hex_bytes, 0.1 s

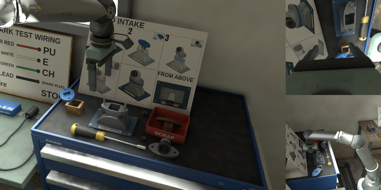R -94 410 662, 0 100 -4, -29 -4 -96, 104. Camera 522, 6 57 82, 99 -11 0

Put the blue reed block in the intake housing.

6D88157E97C27F56360ED
